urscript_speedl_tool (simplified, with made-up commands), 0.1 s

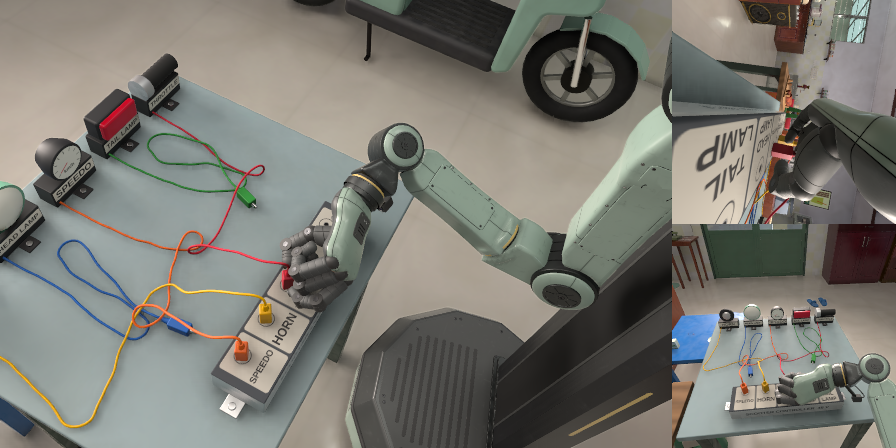R 17 761 404, -83 50 -23, 21 -11 -97, 19, tips 21 29 129, 23 82 131, 8 51 85, -13 49 76. Base. Camera 827, 10 83 55, 99 -13 0

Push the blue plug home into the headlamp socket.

speedl(in_tool([-0.076, 0.010, -0.108, 0.08, 0.33, 0.12]), a=5)
rq_move(216)
set_thumb([0.000, 0.000, 0.000])
set_index([0.000, 0.000, 0.000])
set_middle([0.000, 0.000, 0.000])
set_ring([0.000, 0.000, 0.000])
set_base([0.000, 0.000, 0.00])
